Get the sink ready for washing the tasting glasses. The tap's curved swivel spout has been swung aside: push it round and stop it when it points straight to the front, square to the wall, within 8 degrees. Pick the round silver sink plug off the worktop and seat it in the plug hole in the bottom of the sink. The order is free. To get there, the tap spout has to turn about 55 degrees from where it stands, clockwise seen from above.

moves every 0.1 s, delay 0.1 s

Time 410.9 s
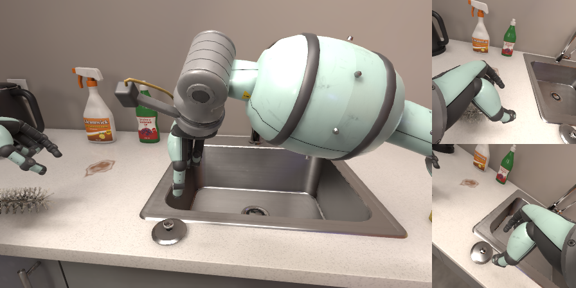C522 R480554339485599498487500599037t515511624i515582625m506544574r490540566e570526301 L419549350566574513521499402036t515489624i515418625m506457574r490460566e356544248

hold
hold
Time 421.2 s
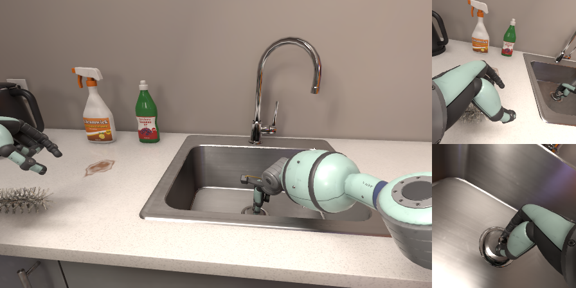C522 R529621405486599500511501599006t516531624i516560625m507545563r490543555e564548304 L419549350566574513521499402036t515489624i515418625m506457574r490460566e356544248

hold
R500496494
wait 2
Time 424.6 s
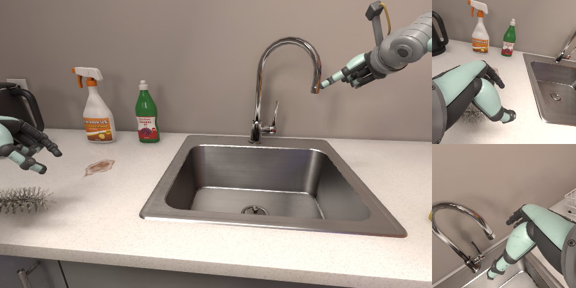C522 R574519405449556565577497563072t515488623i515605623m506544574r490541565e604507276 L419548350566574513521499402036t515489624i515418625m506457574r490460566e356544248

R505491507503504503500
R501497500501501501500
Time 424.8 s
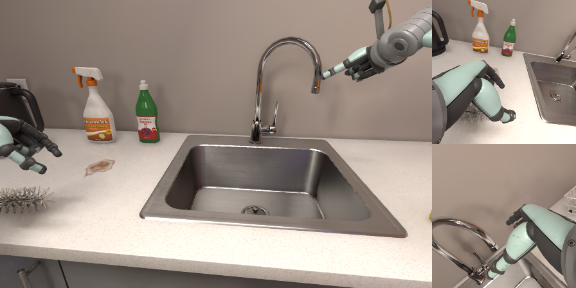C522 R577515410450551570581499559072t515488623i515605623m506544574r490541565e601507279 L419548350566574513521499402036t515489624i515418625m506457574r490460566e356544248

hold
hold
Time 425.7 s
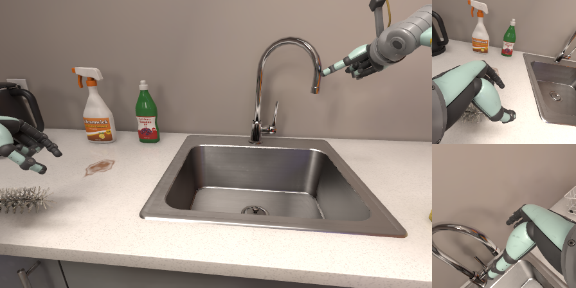C522 R577515411450550571581499558072t515488623i515605623m506544574r490541565e600508280 L419548350566574513521499402036t515489624i515418625m506457574r490460566e356544248

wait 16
R494505504
R488511513
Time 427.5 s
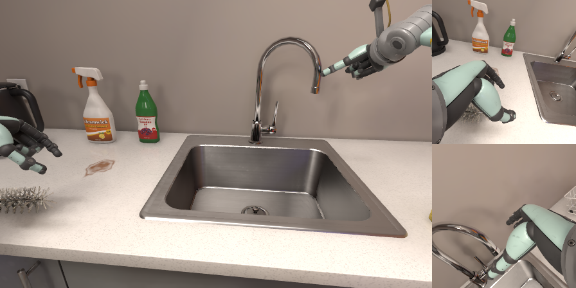C522 R577515411450550571581499558072t515488623i515605623m506544574r490541565e600508280 L419548350566574513521499402036t515489624i515418625m506457574r490460566e356544248

R482517522
R479521526
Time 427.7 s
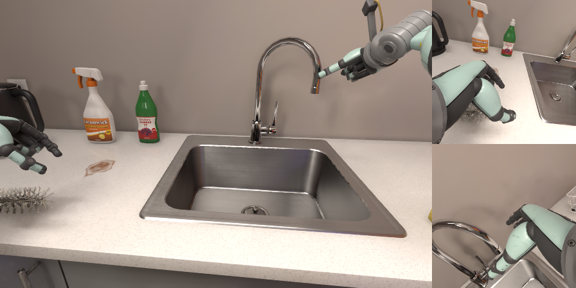C522 R575517414450550570581499558072t515488623i515605623m506544574r490541565e597509283 L419548350566574513521499402036t515489624i515418625m506457574r490460566e356544249

R477521523500500500500
R478517516
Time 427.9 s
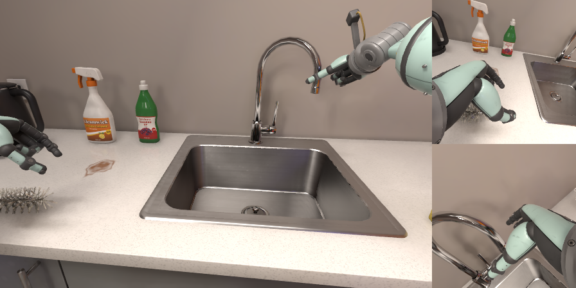C522 R570522421450550570581499559072t515488623i515605623m506544574r490541565e590513289 L419548350566574513521499402036t515489624i515418625m506457574r490460566e356544248

R481509501
R480503487
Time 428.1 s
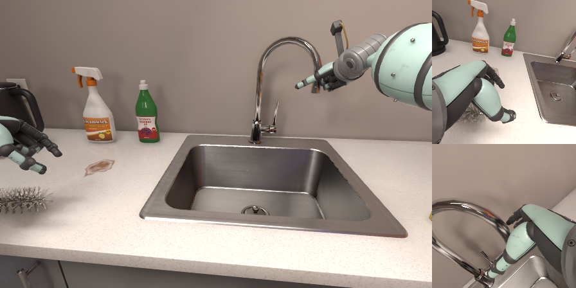C522 R566526426450551570581500558072t515488623i515605623m507543573r490541566e583516293 L419548350566574513521499402036t515489624i515418625m506457574r490460566e356544248

R472501480500502500500e494490498
R468500476500505500500
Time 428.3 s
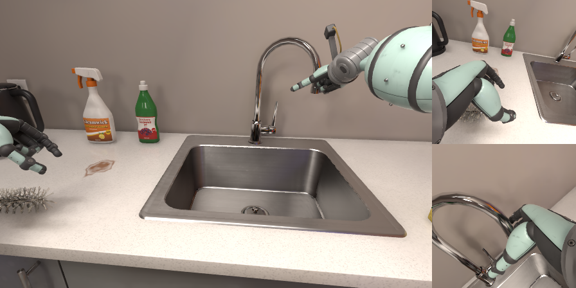C522 R563527424450550570581500558072t515488623i515605623m507544574r490541566e584515293 L419548350566574513521499402036t515489624i515418625m506457574r490460566e356544249

R463499474501505500500
R460499476501505500500m499499500
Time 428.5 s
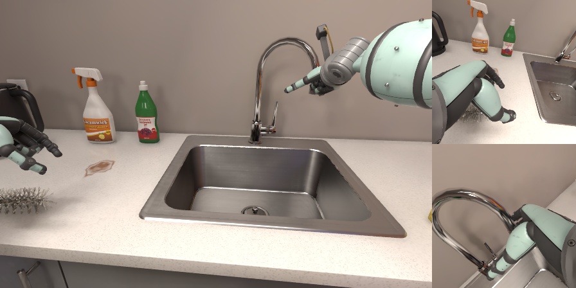C522 R558527419453550573584500554073t515488623i515607623m507544575r490541566e585509289 L419548350566574513521499402036t515489624i515418625m506457574r490460566e356544248

R457499480500505500500
R455499484500505499500i501496502m499500500
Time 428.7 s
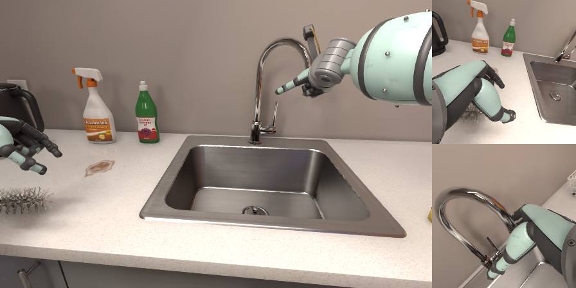C522 R550527415456549575586500550073t515488623i515608622m507543574r490541566e583505288 L419548350566574513521499402036t515489624i515418625m506457574r490460566e356544249

R452499488500505499500e466506514
R453499493499504499500i501494502e464513518
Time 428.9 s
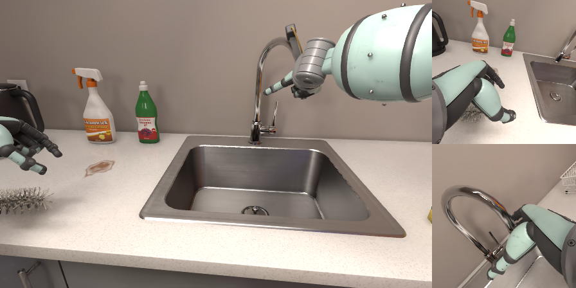C522 R542527411460549578589500546073t515488623i514609622m506542574r490541566e578502288 L419548350566574513521499402036t515489624i515418625m506457574r490460566e356544249

R456500497499503500500i502492503
R462500501500503500500
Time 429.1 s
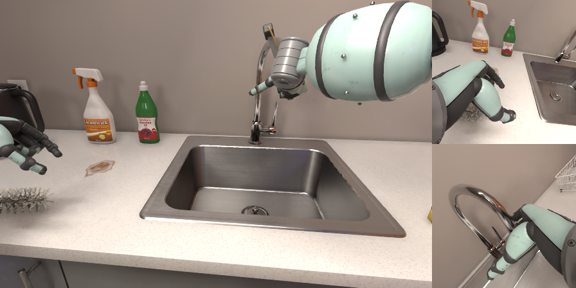C522 R533527409464550579591500541073t515488623i514609622m506542573r490541566e572502290 L419548350566574513521499402036t515489624i515418625m506457574r490460566e356544249

R471500503500502499500i502494502
R480500503500501499500i502494502m499502502
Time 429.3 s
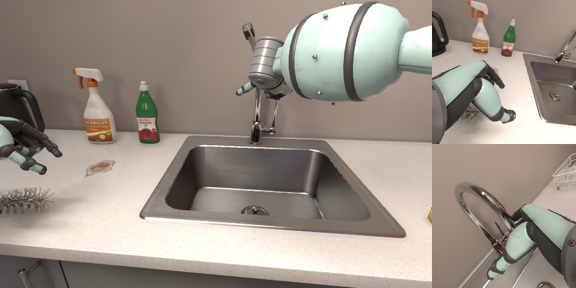C522 R525527409467549580593500538071t515488623i515606623m506542572r490541566e565503292 L419548350566574513521499402036t515489624i515418625m506457574r490460566e356544249

R491500502i501495501
R498500500i500501500m500502502
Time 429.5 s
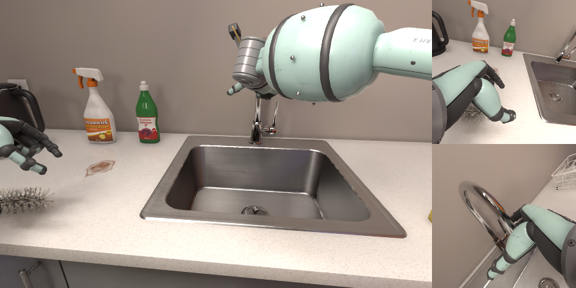C522 R520527409469550581593500536070t515488623i516602625m506543573r490541566e560504292 L419549350566574513521499402036t515489624i515418625m506457574r490460566e357544249

Ri499504499m500502502
Ri499505499
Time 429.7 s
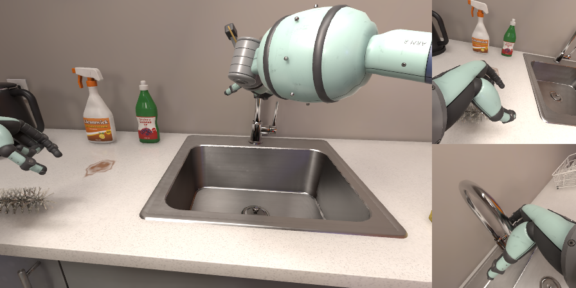C522 R519527409469550581593500536069t515488623i516600625m505543574r490541566e560504292 L419549350566574513521499402036t515489624i515418625m506457574r490460566e356544248

Ri499503499m501500500
hold
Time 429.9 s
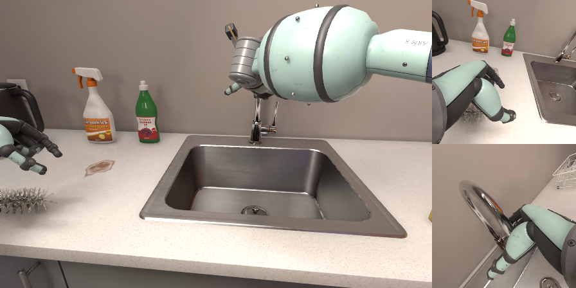C522 R519527410468550581593500537072t515488623i516604624m506545576r490541566e560504292 L419549350566574513521499402036t515489624i515418625m506457574r490460566e356544248

Rm501499499
R506498496m500499499
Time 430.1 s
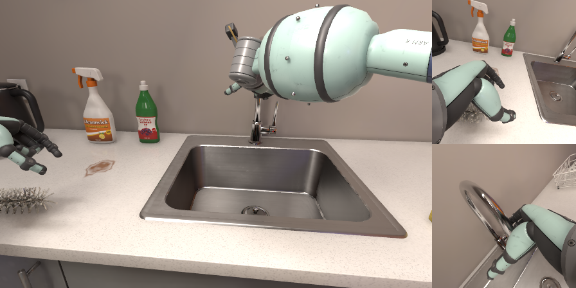C522 R519527409468550581593499537072t515488623i515604624m506545575r490541566e560504292 L419549350566574513521499402036t515489624i515418625m506457574r490460566e356544248

R513496493
R519492487
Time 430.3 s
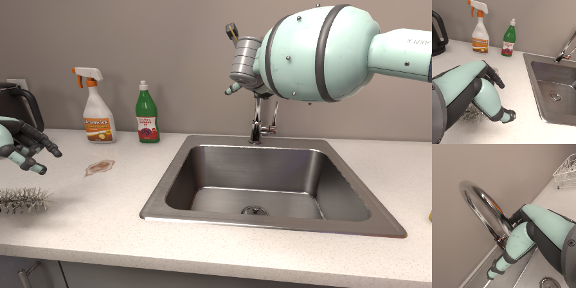C522 R520527409468550581593499537071t515488623i515603624m507544575r490541566e561503292 L419549350566574513521499402036t515489624i515418625m506457574r490460566e356544248

R520487479499500501500
R519483471
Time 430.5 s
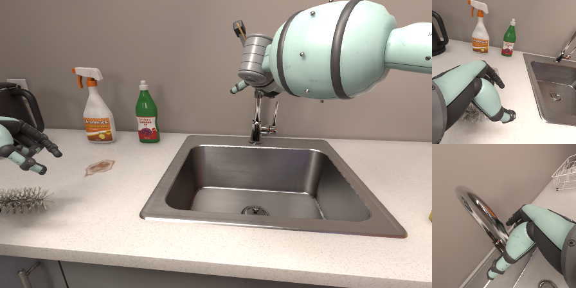C522 R524525407468550581593499537071t515488623i515603624m506544574r490541566e565501290 L419549350566574513521499402036t515489624i515418625m506457574r490460566e356544248

R516482465
R512485461
